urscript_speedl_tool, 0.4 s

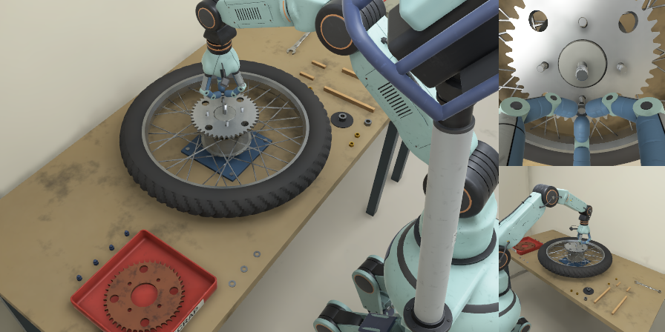R -76 929 1062, 0 100 1, -93 0 36, 11, tips 0 -14 132, 12 6 132, -11 7 132. Base. Camera 1083, -1 75 66, 100 1 0

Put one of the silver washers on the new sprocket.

speedl(in_tool([-0.002, 0.000, 0.027, 0.00, 0.00, 0.00]), a=5)
rq_move(255)
set_thumb([0.000, 0.000, 0.000])
set_index([0.000, 0.000, 0.000])
set_middle([0.000, 0.000, 0.000])
set_base([0.000, 0.000, 0.000])
